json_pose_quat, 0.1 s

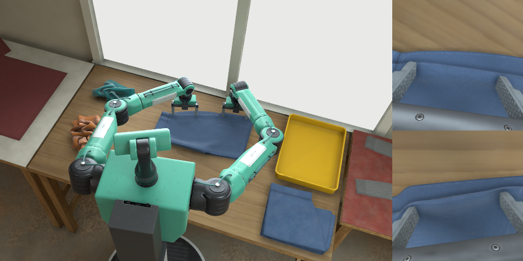R 745 -288 27, 0 0 -100, 3 -100 0, 110. L 715 -26 29, -1 0 -100, 15 -99 -1, 108. Base. Camera -662 -251 1780, 59 7 -81, 16 -99 3
{"right": {"position": [0.745, -0.288, 0.027], "rotation": [0.001, -1.000, -0.013, 0.002], "gripper": 0.110}, "left": {"position": [0.715, -0.026, 0.029], "rotation": [0.003, -0.997, -0.078, 0.003], "gripper": 0.108}, "base": [0.000, 0.000, 0.000]}

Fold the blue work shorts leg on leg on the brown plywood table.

{"right": {"position": [0.751, -0.289, 0.043], "rotation": [0.002, -1.000, -0.005, 0.003]}, "left": {"position": [0.722, -0.028, 0.045], "rotation": [0.003, -0.997, -0.072, -0.001]}}
